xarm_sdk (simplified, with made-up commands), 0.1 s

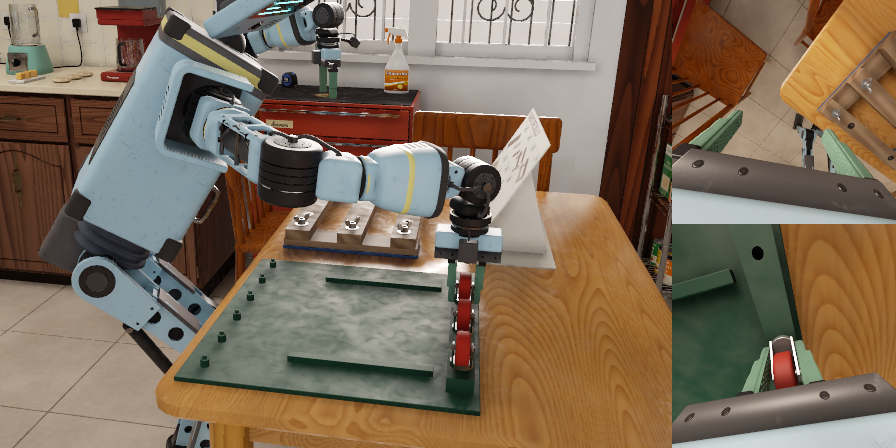R 474 -577 811, 0 0 -100, 91 -41 0, 32. L 449 377 1020, 1 0 -100, 0 -100 0, 110. Base. Camera -22 -1631 1338, 23 92 -33, 97 -24 2
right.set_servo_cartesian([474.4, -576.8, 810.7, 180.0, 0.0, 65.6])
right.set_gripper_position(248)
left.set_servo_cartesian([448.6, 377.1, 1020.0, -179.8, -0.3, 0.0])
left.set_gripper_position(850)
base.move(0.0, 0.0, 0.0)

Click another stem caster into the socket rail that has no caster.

right.set_servo_cartesian([474.5, -576.7, 830.5, 179.9, 0.0, 65.5])
right.set_gripper_position(144)
left.set_servo_cartesian([448.7, 377.0, 1019.9, -179.8, -0.3, 0.0])
base.move(0.0, 0.1, 0.0)
